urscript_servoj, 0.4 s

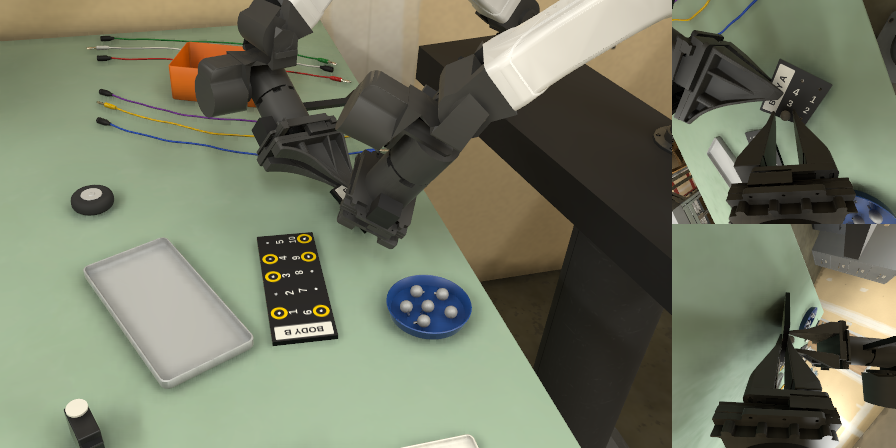R joints 12 53 73 50 31 -6, 451 -68 36, -15 85 -51, -26 46 85, 5. L joints 30 36 95 21 74 92, 456 -30 39, 26 -46 -85, -79 41 -46, 24. Camera 777 644 563, -32 -73 -60, -93 38 3
servoj([0.2124, 0.9239, 1.2793, 0.8740, 0.5343, -0.1018]) # right
rq_move(237) # right
servoj([0.5217, 0.6293, 1.6586, 0.3612, 1.2936, 1.6091]) # left
rq_move(174) # left

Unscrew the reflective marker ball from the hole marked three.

rq_move(255) # right
servoj([0.5367, 0.6921, 1.4797, 0.4742, 1.3021, 0.8128]) # left
rq_move(161) # left
